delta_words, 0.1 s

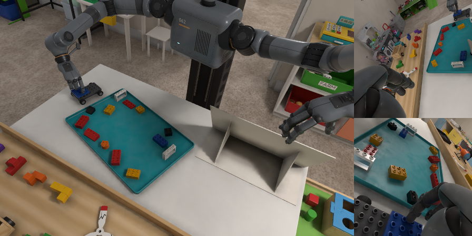R -408 782 898, 2 100 2, 57 0 -82, 20, tips 16 22 123, 26 72 125, 6 45 63, -14 43 56. L 371 446 405, 0 100 0, 100 0 4, 96, tips 17 13 122, 29 -106 123, 6 -107 125, -18 -107 121. Base. Camera 1607, 6 72 69, 100 -8 0

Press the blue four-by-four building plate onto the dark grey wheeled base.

R down 3 near 1 tipaway 0 close 15t501505499i500495499m500500500r500500500 L right 0 B500500500
